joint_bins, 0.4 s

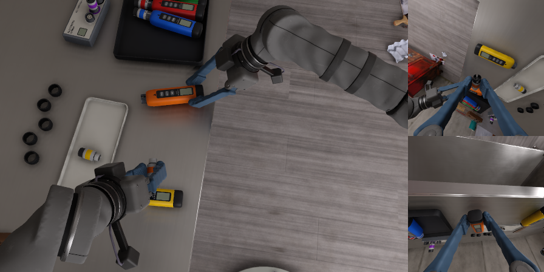R joints 65 18 -63 65 106 -75 -20, 681 15 38, 16 62 -77, -97 25 0, 34. L joints 97 60 -102 122 -112 60 -149, 518 166 129, 33 -42 -84, 33 89 -32, 20. Camera 326 143 798, 31 -13 -94, -37 -93 1

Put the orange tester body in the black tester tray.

122 138 141 145 133 129 92 1 121 113 131 129 140 121 106 0
